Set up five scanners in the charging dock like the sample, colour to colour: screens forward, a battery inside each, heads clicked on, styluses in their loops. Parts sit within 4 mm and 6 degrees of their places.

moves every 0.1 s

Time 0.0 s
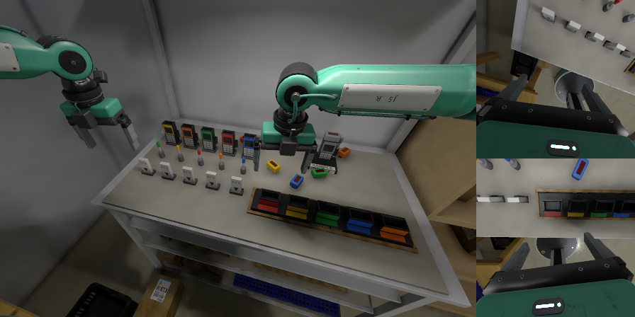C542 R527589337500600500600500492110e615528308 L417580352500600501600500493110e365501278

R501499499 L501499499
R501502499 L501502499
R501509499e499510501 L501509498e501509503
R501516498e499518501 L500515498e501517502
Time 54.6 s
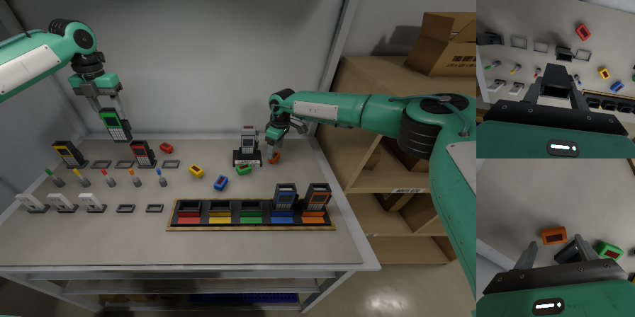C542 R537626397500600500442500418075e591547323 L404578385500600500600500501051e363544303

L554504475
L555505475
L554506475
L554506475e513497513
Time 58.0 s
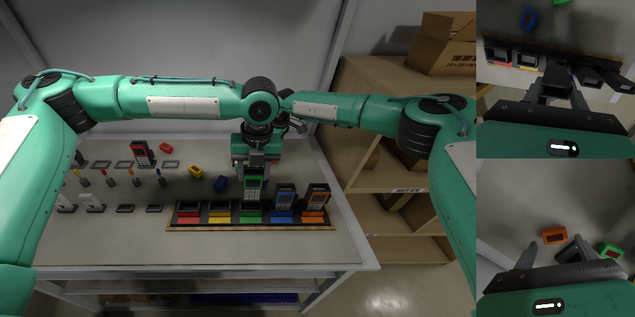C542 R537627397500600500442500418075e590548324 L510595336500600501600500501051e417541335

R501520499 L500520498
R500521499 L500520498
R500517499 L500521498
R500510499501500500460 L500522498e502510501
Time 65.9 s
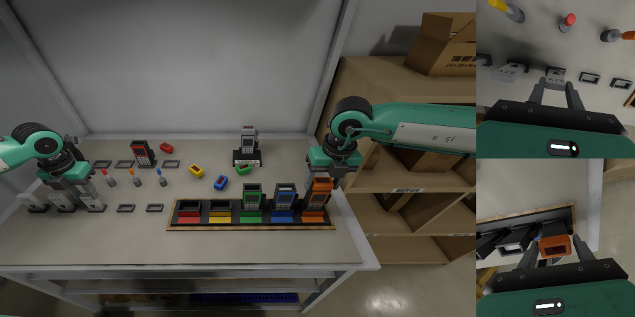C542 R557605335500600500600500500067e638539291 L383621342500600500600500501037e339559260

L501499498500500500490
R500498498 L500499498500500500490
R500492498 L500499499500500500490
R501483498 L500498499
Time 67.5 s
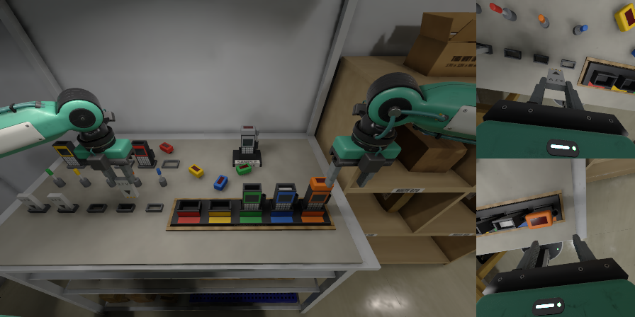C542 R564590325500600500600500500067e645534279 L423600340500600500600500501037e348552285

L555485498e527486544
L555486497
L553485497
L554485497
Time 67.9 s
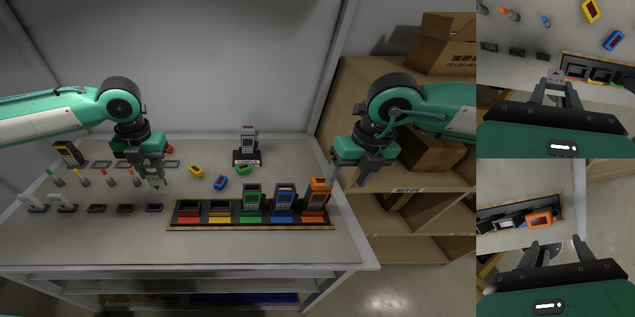C542 R564590325500600500600500500067e645534279 L446594339500600500600500501037e361546303

L553485497
L553486497e542485536
L553486497e544483533
L554485497
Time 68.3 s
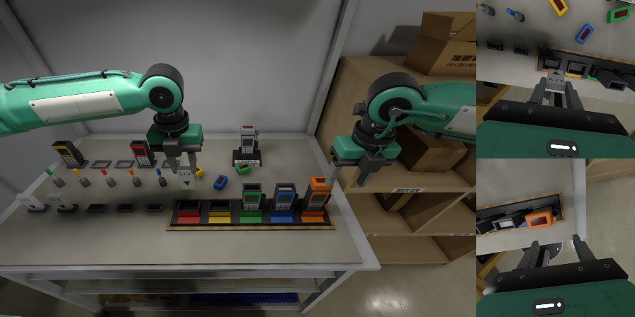C542 R564590325500600500600500500067e645534279 L468589338500600500600500501037e378540318

L554485496
L553486497
L553485497
L552486497e550488518
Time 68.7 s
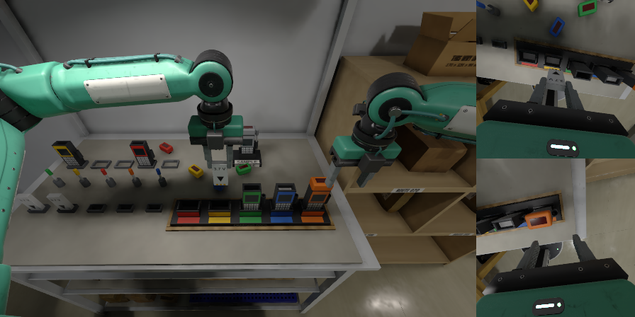C542 R564590325500600500600500500067e644534279 L491583337500600500600500501037e399535328

L546490497e545489513
L538495498
L526499498
L515502499
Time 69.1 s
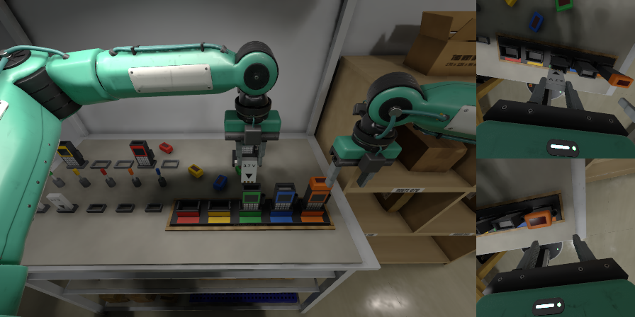C542 R564590325500600500600500500067e644534279 L508580336500600500600500501037e415531333

L505502499
L500501499
hold
hold
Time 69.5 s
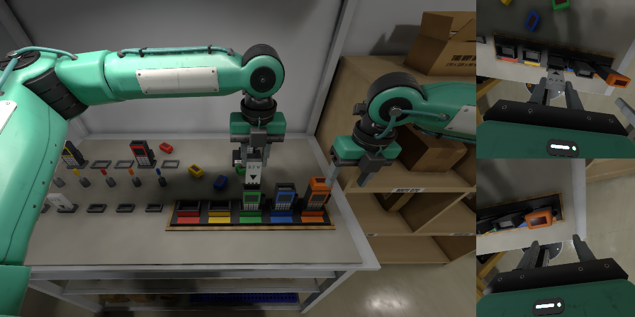C542 R564590325500600500600500500067e644534279 L510581336500600500600500501037e417532333

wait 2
R498499499 L498499499
L497499499
hold
R498499499
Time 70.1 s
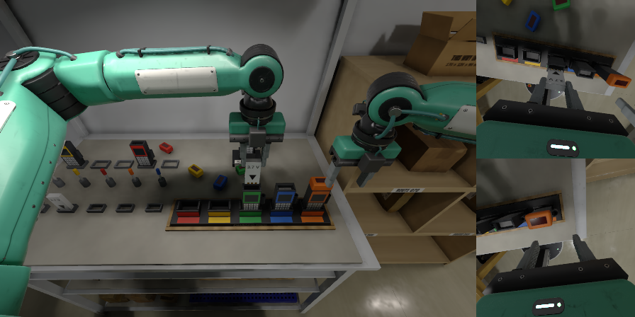C542 R564590325500600500600500500067e644534279 L509581336500600500600500501037e416532333

hold
hold
L499506499
L499512499
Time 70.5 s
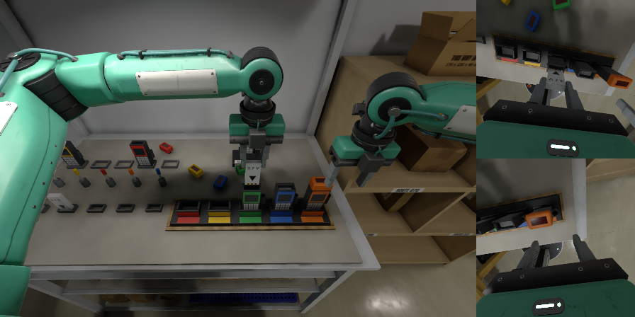C542 R563590325500600500600500500067e644534279 L509583336500600500600500501037e416532333

L499516499
L499517499
L499521498
L499525499
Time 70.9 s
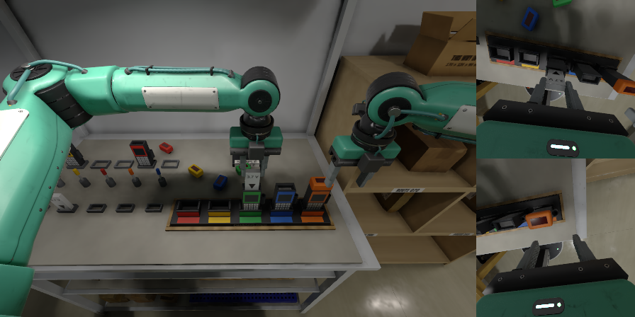C542 R563590325500600500600500500067e644534279 L509591336500600500600500501037e416537334

L499528499e501513503
L499527499
L499520498
L499513499501500500513
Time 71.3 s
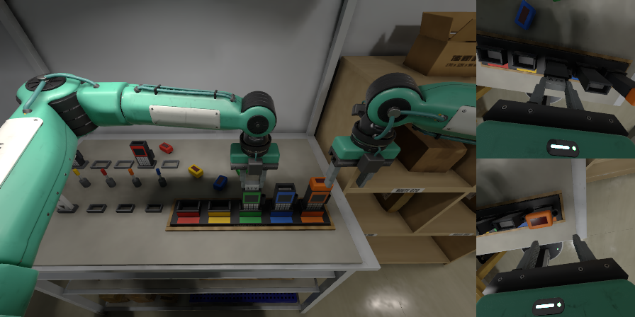C542 R563590325500600500600500500067e644534279 L509602336500600500600500501038e417542335

L499505499
hold
hold
R498499499 L499498499
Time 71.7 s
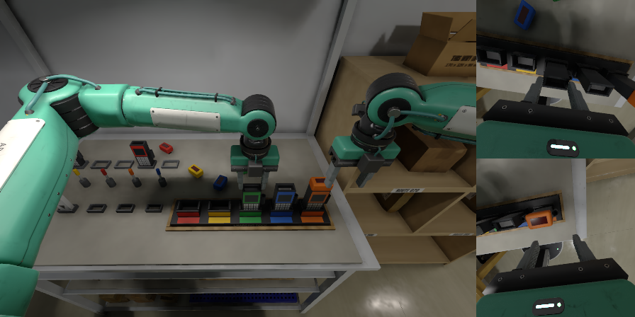C542 R563590325500600500600500500067e644534279 L509603336500600501600500501050e417543336

R492499502500501500500 L495492500
R484501506500502500486 L489485503
R470503512500504500500 L474486507
R458504518500506500500 L460491511500501500516
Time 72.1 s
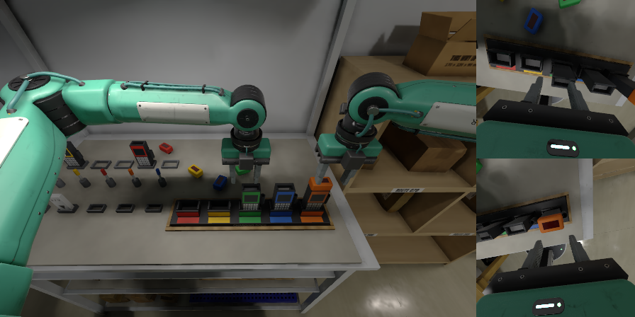C542 R555591329500600500600500495053e639533286 L502598339500600501600500500050e411541334

R451505522501507499500e460491542 L450496515e456502485
R448506523501508500500e456492541 L446499517e452503482
R449508523501508500500e455496538 L445500517e453505480
R450511522500507501500e454501536 L445501516e455507477
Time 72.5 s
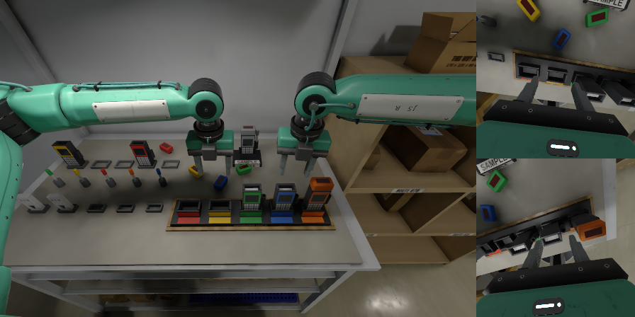C542 R534595339501600500599499484053e622530303 L480598346500600501600500500066e392542327

R451516522500507500500e453505534 L444501517e457507475
R452519522501507500500e453508531 L444500518e460507474
R453522522501507501500e453511527 L444500518e464507475
R455525520501507501500 L446501517e469507475
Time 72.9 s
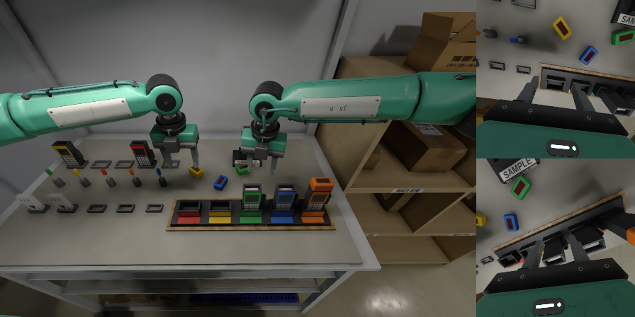C542 R514603349500600500597500474053e603532316 L457599354500600500600500500066e375545315

R457526520501507500500 L446500517e472506475
R457527520501506500500 L446500517e474506475
R456527521501506501500 L446500517e477505476
R458527520501507501500 L446500517e480506478
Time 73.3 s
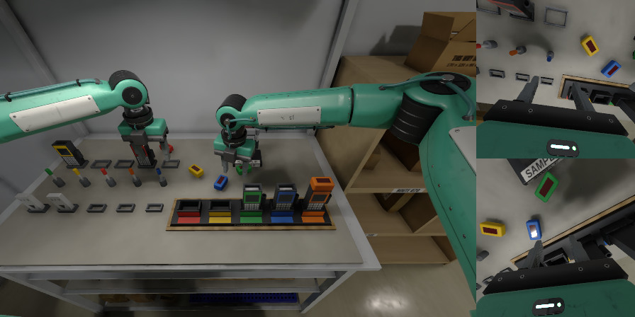C542 R495615358501600500594499465053e583539324 L434599362500600500600500500066e363547304

R464526517501506501500 L446500517e483506480
R472524514501504500500 L447500516e485505481
R483519509500503500500 L447500516e489503485
R491513504 L447500517
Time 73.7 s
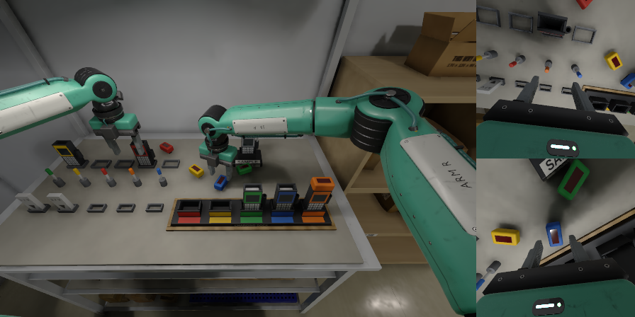C542 R485624364501600499591499459053e568546327 L410600370500600500600500500066e356549295

R497506502 L446500517
L447500517500500500500
L446500517
L446500517e499499498
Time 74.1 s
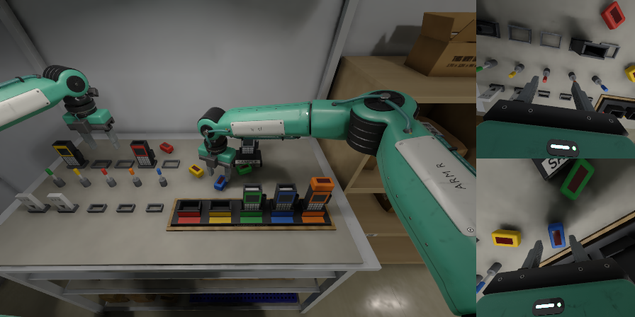C542 R484626364501600500591499459053e567548328 L387601377501600500600499500066e353551291

L447499517
L447499517
L446500517
L446500517
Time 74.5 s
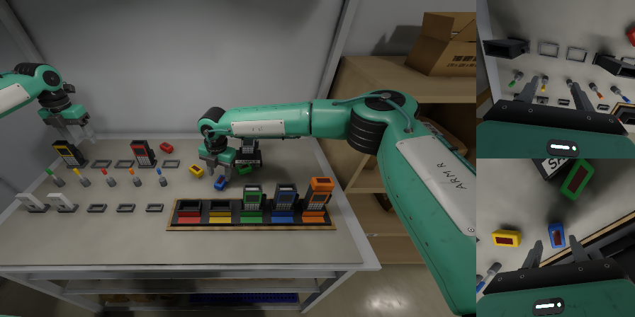C542 R484625364501600500591499459053e567547328 L364601385501600500600499500066e353551292

L447500517
L447500517e515499523
L452502516e519497527
L460503514
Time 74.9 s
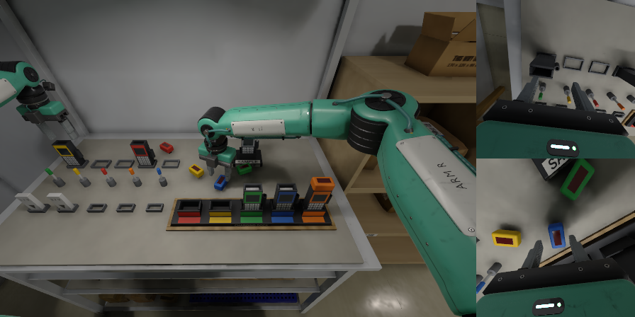C542 R484625364501600500591499459053e567547328 L342602392501600500600499500066e358550299

L473505509
L485506505
L494504502
R501499498
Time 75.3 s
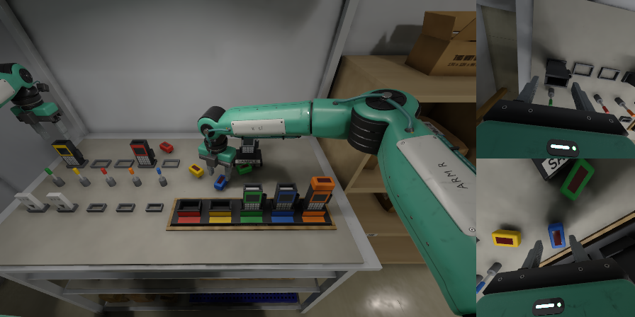C542 R484625364501600500591499459053e567547328 L335604394501600500600499500066e363552304

hold
hold
hold
hold
R501499499 L503498498
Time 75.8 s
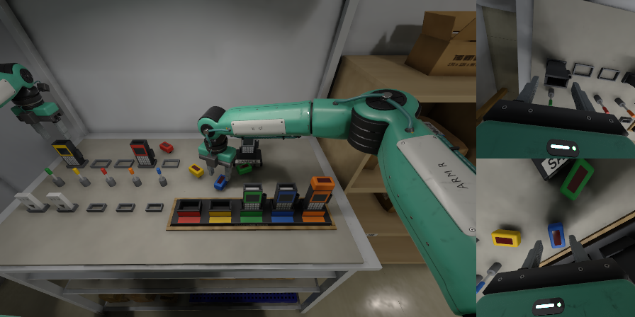C542 R484625364501600500591499459053e567547328 L336604395500600500600500500066e363552305

R502499499 L504498498
R503499499 L504498498
hold
hold
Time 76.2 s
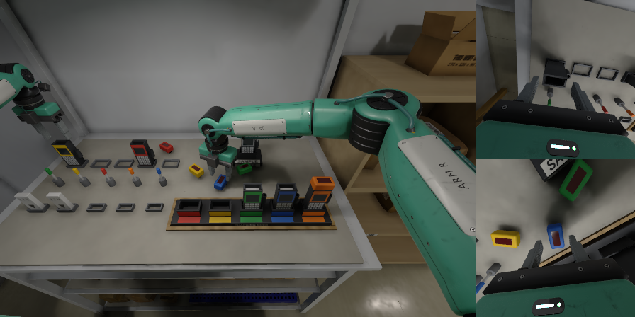C542 R485625364501600500591499459053e568547328 L336604395500600500600500500066e362551304

hold
R501506498 L500505497500499500500
R501513498501501501500 L500512496
R501520498 L500519496499499500500
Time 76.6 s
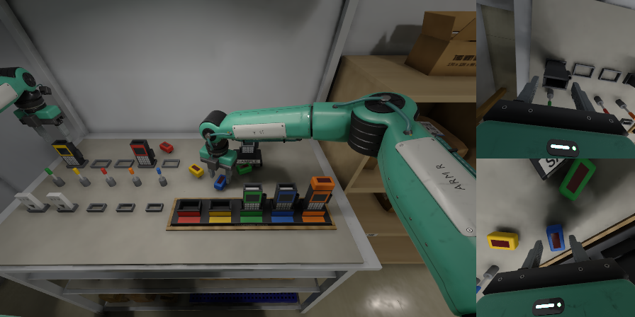C542 R485629364500600501591500458053e568549328 L336608394500600500600500501066e362553304

R501521499 L501522497
R501517499 L501518499
R501510499 L501511499
R501504499
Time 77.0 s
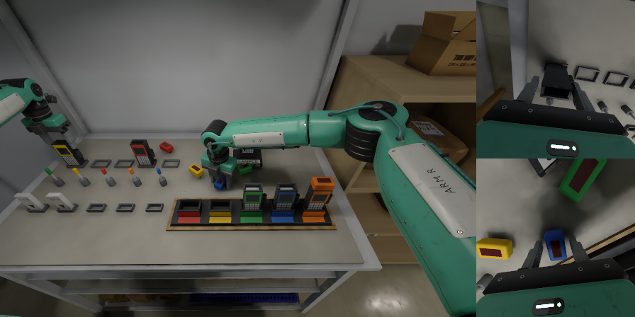C542 R485635364500600500591500458053e567553328 L336615394500600499600500501066e362556304

hold
L501498498
R501499498500500500460 L501499498501500500460
R501499498500500500460 L501499498501500500460
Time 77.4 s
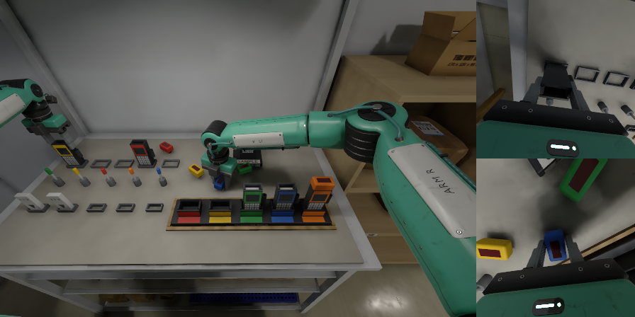C542 R485636364500600500591500458033e567553328 L336615394500600500600500501051e362556304

R501499499500500500460 L501498498500500500460
L501498498500500500490
R501498499 L502497499500500500490
R501492499 L502491499500500500490
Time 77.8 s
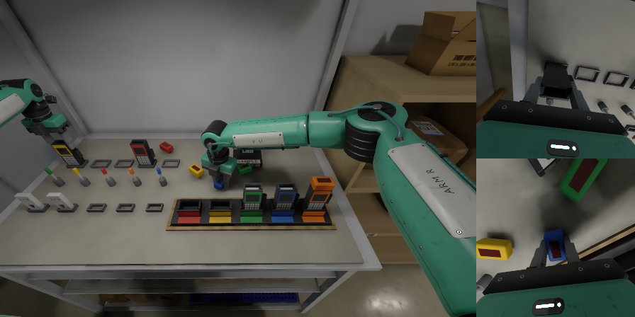C542 R485635364500600500591500458032e567553328 L336615394501600500600499501051e362556304

R502484499 L502482498
R505473498500502500500 L503470497
R509466499500506500500 L507462495
R516467500500511500500 L520464491e494485492
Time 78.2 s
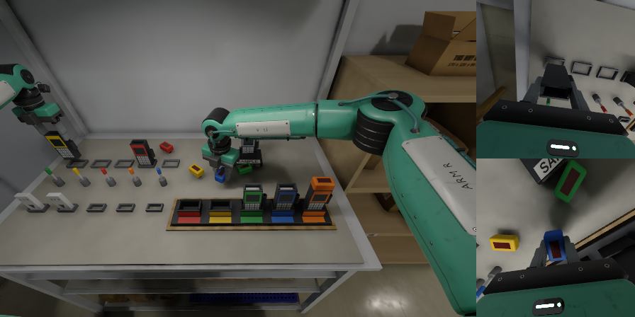C542 R487624364500600500588500453032e570548327 L338603393500600500600500501051e361552303

R524474500500515500500 L533471487e489487484
R528476501500517500500 L544476483
R530477501500519500500 L549480481500500500500
R530476501500519500500 L552481480
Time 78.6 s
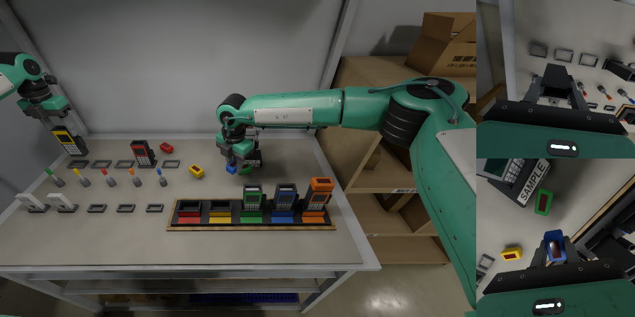C542 R499615365500600500573500432032e580541325 L356594386500600500600500501051e355549294

R529477501500519500500 L552482480
R529476501500519500500 L552482480e497495494
R530476501500519500500e521484491 L553482481e500493498
R530477501500519500500e521484490 L553485480e501495500
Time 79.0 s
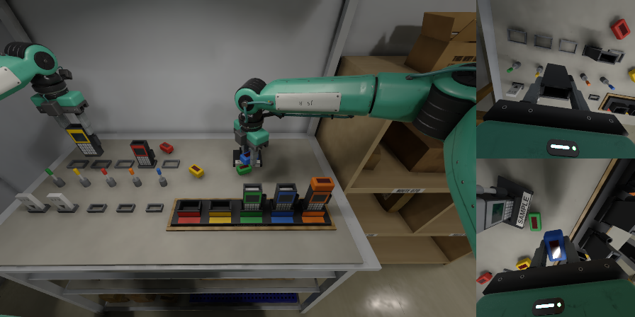C542 R511605365500600500552500414032e590534321 L377587378500600500600500501051e352547290

R530476501500519500500 L554490479e502497503
R529477501500519500500 L553495479e503499505
R529477501500519500500 L554498479e505498508
R530476501500519500500 L554499479e507498511
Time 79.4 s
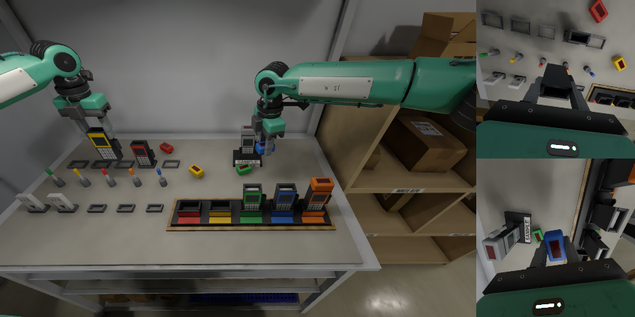C542 R523596366500600500526500403032e599528316 L399586370500600500600500501051e352546290

R530477501501519500500 L555499479e509498514
R526482501501517500500 L555499480e511495516
R522487500500513500500 L554499480
R516494500500509500500 L553500480500500500500
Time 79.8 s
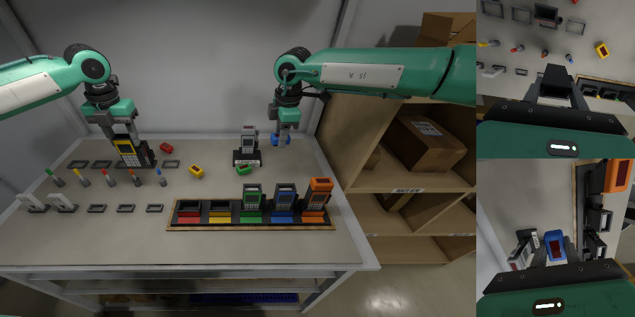C542 R533589367500600501503501400032e607524311 L421586362500600500600500501051e356545295

R510500500500506500500 L553500479
R504502499500503500500 L554501479e519494523
R502500499 L554502479e523491525
L554503479
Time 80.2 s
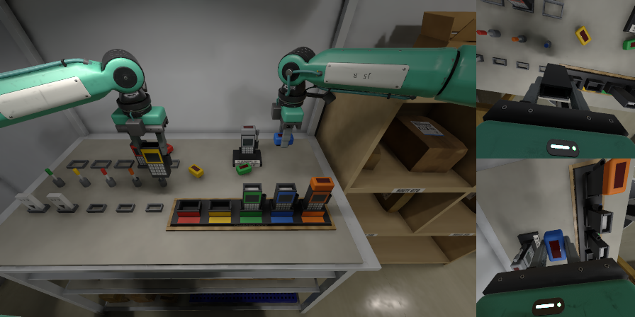C542 R534590367500600500499500400032e608524310 L444587353500600500600500501051e363542304

L553503480
L553503480
L553503479
L554503478e537493528
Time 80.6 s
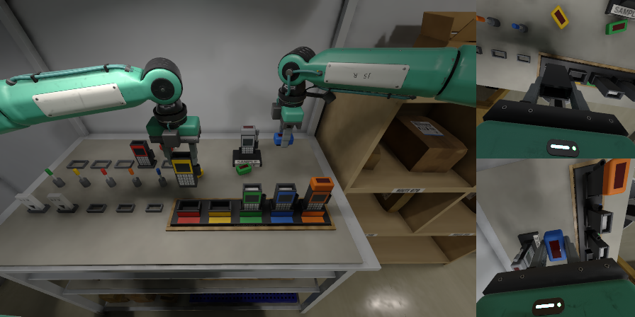C542 R534590367500600500499500400032e608524310 L466589344500600500600500501051e376540315

L552503479e539492526
L546505481e535494522
L538508484
L525508489
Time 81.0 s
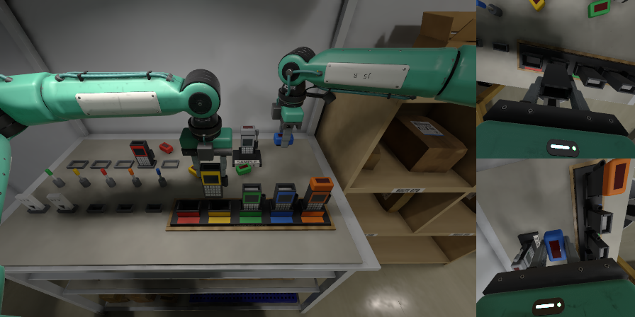C542 R534590367500600500500500400032e608524310 L484592337500600500600500501051e391537325

L514506494
L505503497
hold
hold
hold
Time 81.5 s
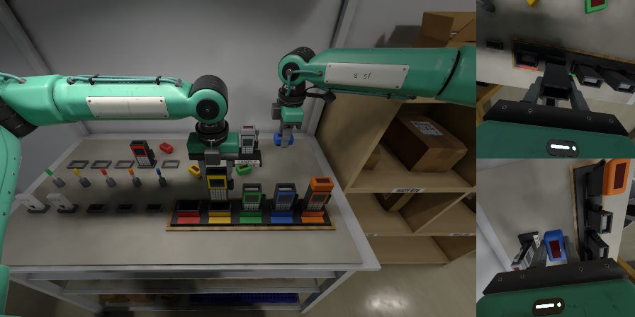C542 R534590367500600500500500400032e608524310 L486594336500600500600500501051e394538327

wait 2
L499499499
hold
L499499499
hold
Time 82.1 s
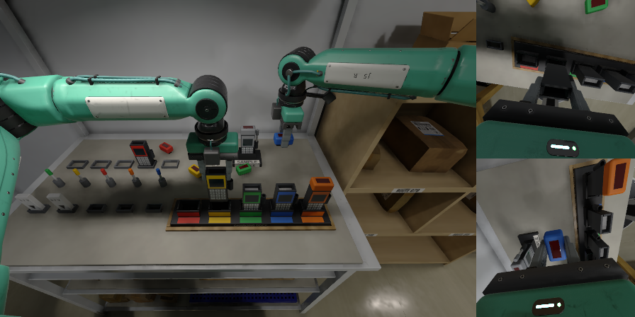C542 R534590367500600500500500400032e608524310 L486594337500600500600500501051e394538326

hold
L500499499
L500504499
L500512499
L500518498500501500500
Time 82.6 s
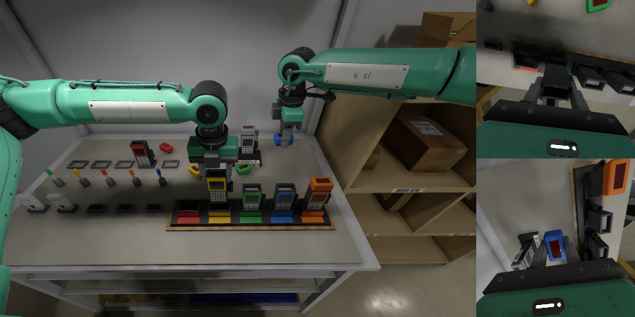C542 R534590367500600500500500400032e608524310 L486597337500600500600500501051e394539327

L500520498
L500521498
L500523498
L500521499
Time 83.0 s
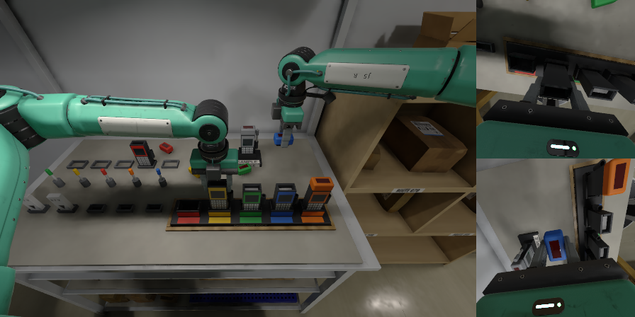C542 R534590367500600500500500400032e608524310 L486607336500600500600500500051e394545328

L500517499
L500510499501500500512
hold
hold
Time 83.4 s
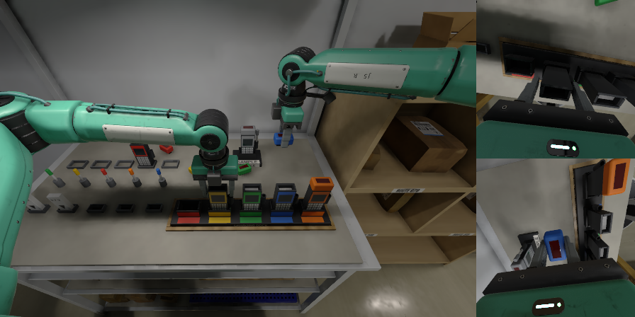C542 R534590367500600501500501400032e608524310 L486611337500600500600500500063e394547328

hold
L500495499e501497500
L500488499e500492499
R500499495 L499479499e499489498
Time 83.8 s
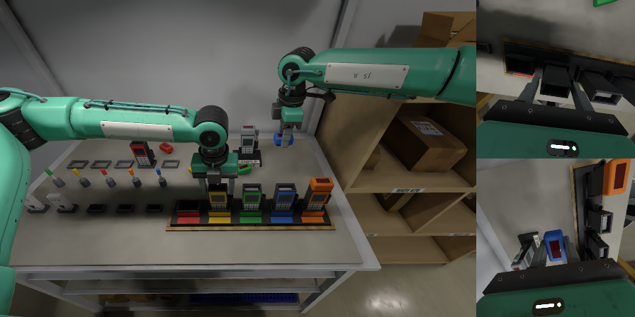C542 R534590367500600500500500400032e608524310 L486608336500600500600500500063e394546328

R500499489 L496471499e496486496
R500499479 L487471499
R500501466 L474482499
R500501456 L460493500500500500488
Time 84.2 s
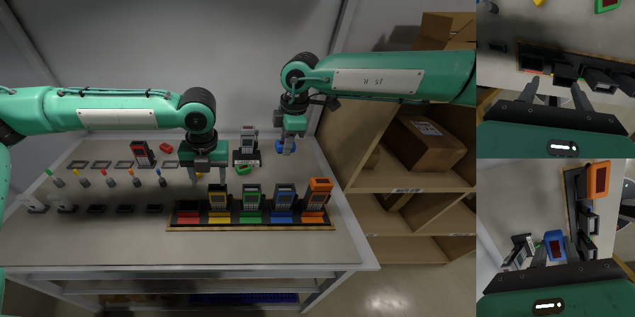C542 R534590356500600501499501400032e611523308 L478599337500600501600500500063e388541324

R500501450e516494486 L450500501
R500503452 L445504501
R500505459 L443506501e455509463
R501507470 L443506502e459507461
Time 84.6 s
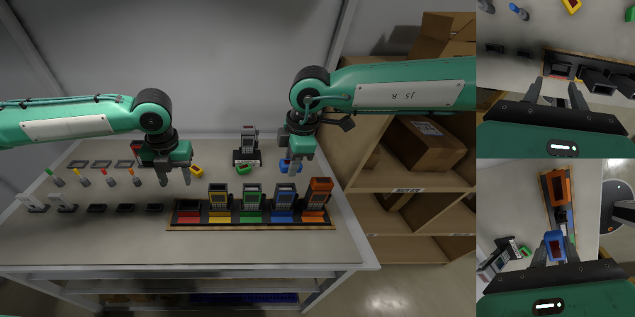C542 R534592339500600501500501400032e618521302 L455601338501600501600499500051e369545311

R501507481499500500500 L444505502
R501505489 L444505502
R500502495 L445505501
L445505501
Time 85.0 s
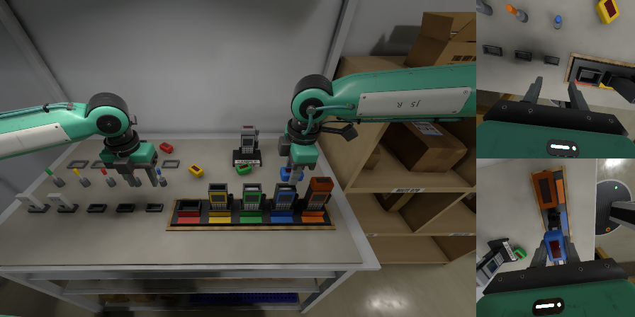C542 R534594335500600500500500400032e620522302 L431603339501600501600499500051e353549293

L444506501
L445506501
L446505501
L446505501
